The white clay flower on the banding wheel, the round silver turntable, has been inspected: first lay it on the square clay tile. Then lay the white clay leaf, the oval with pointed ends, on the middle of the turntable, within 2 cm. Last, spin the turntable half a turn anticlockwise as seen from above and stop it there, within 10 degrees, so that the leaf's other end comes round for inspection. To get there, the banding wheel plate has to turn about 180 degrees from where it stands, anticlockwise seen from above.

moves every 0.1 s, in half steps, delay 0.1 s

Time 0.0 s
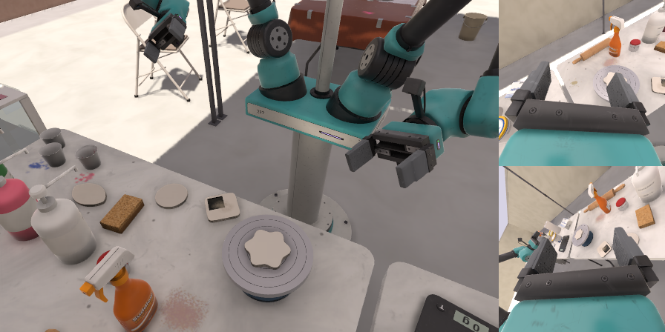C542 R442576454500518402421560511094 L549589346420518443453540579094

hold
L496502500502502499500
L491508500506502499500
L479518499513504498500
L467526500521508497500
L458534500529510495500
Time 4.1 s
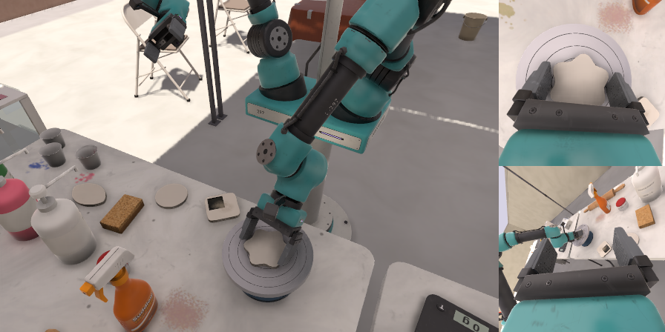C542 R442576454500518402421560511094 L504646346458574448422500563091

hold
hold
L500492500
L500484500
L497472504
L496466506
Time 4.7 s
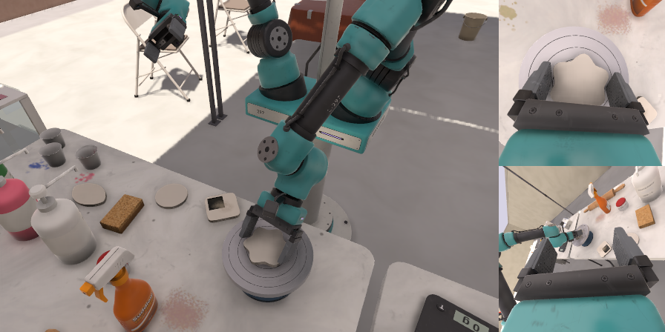C542 R442576454500518402421560511094 L504643346458574448422500563091

L495470509
L496480506
L497490504
hold
hold
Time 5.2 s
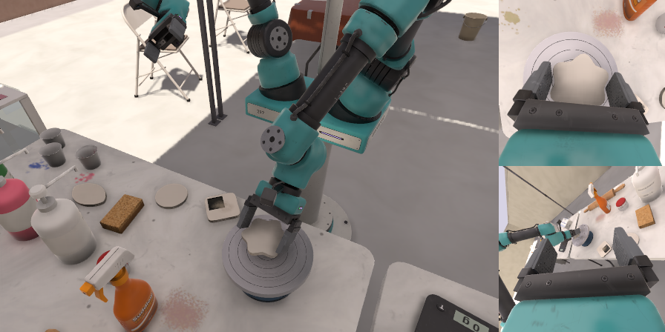C542 R442576454500518402421560511094 L503638347458574448422500563091

hold
L494496510500502500500
L487494524500504500500
L476492543498506501500
L464492559497510499500
L454496575497512499500
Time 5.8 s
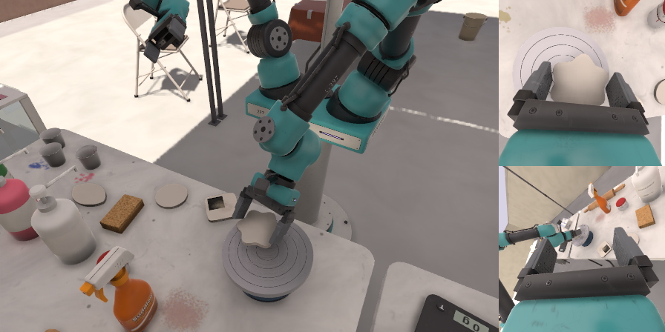C542 R442576454500518402421560511094 L499636354456574449425500566091

L450504586497512499500
L447514588497512499500
L448526587497514499500
L451538583498514501500
L455546577499512503500
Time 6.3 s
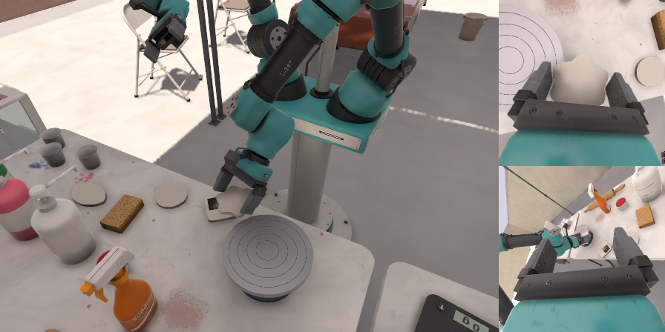C542 R442576454500518402421560511094 L485640377450573453434503575091

L459560571501512502500
L463568562503510501500
L471570547504506498500
L480568532505504497500
L490552516
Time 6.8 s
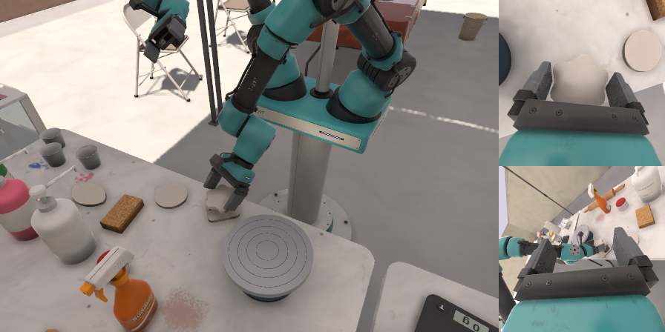C542 R442576454499518402421560511094 L475659394446574460441501580091

L497536508
L499524503
L500518500
L500508500
hold
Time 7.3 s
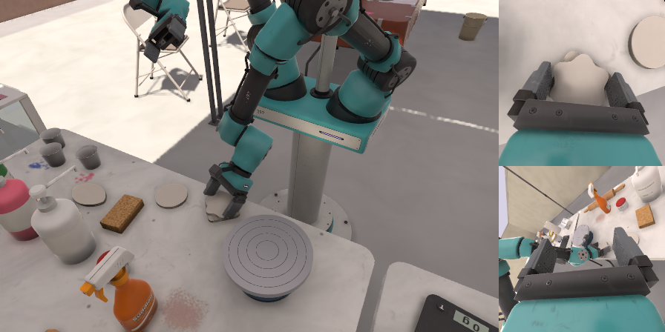C542 R442576454500518402421560511094 L474665395446574460441500581091

hold
L500508500502500499510
hold
R495504498502500499500 L500500500
R487510491504502498500 L500488500
R472524483510506497500 L504472498
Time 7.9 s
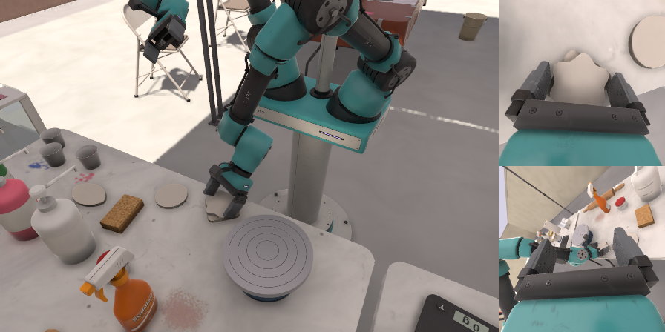C542 R441577453499520402421560513094 L474665395446575460441500581094

R455538471516510497500 L511458495499500503500
R442552461522514494500 L528446489497498504500
R434558459528518493500 L547434482497494504500
R431562458530520492500 L566430475500492504500
R434560460529522495500 L579436471500490504500
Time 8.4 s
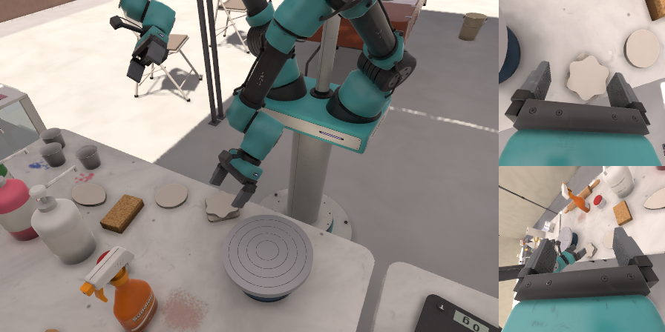C542 R425590443488540409428559536094 L484649392445572458438499578094

R435560462530524497500 L586446467499488503500
R439556465530526497500 L588454467501486502500
R443554465528526498500 L593460462501484502500
R445554469526526499500 L597464462501484502500
R446554470526528499500 L599470461500482500500
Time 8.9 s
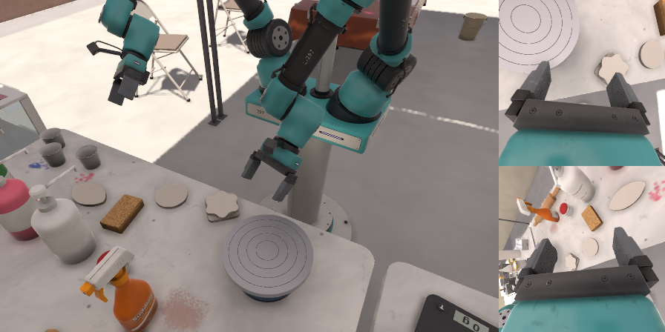C542 R410605434472561426440549563094 L507637383449571451429497570094

R446550470527528500500 L597474462500482500500
R448550470525528501500 L599476461501480502500
R449552471523530502500 L602478462501478502500
R449552471522530505500 L600482463500478500500
R449552471520532506500 L601484461498478501500
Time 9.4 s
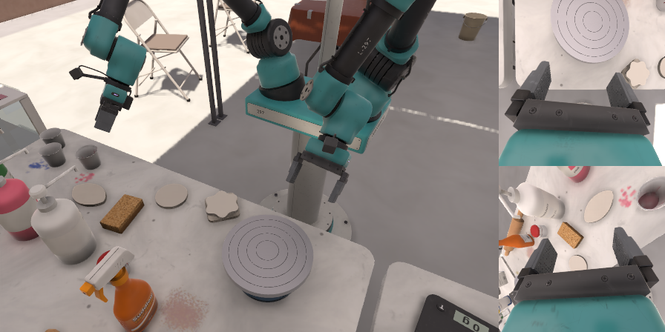C542 R394621425453576454462529588094 L537629372459571442416496554094

R451554472519532507500 L602486462498478501500
R452554474520532508500 L604488461498476501500
R452556474520532508500 L604488462498474501500
R454560473518532509500 L604490462498474501500
R455564475516532510500 L598494464497476499500
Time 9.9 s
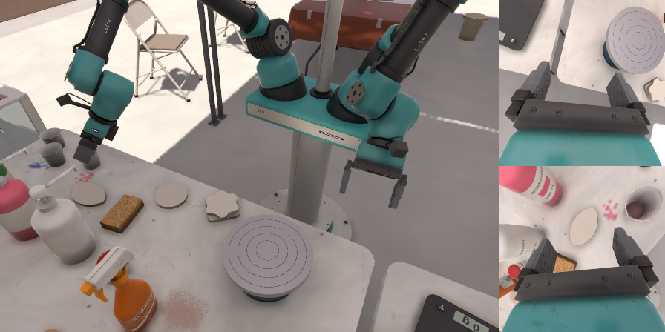C542 R381636418439578484489511599094 L566626361473569433406495534094

R457566474514532511500 L588496467497478499500
R457570476512532512500 L571496473499482498500
R464570480510530511500 L547498482499488498500
R473560486507524510500 L524500491500494500500
R482542491505514506500 L510500497500496500500
